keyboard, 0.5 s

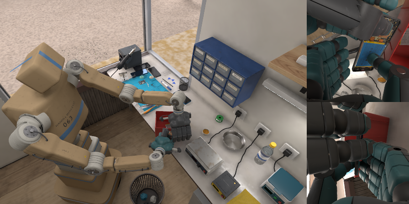R 81 1071 685, 26 38 89, 1 92 -40, 2, tips 0 -13 178, 43 15 184, 14 15 184, -14 15 184, -43 15 184. L 160 1039 663, 10 96 -25, -13 26 96, 43, tips 0 36 180, 43 -33 183, 14 -33 183, -14 -33 183, -43 -33 183. Camera 1213, 0 74 67, 100 1 0

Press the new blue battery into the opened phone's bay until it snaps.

R> d1 f13 s7 k1 e2 j3 x2 L> r8 w3 i1 x1 thumb 0 -1 1
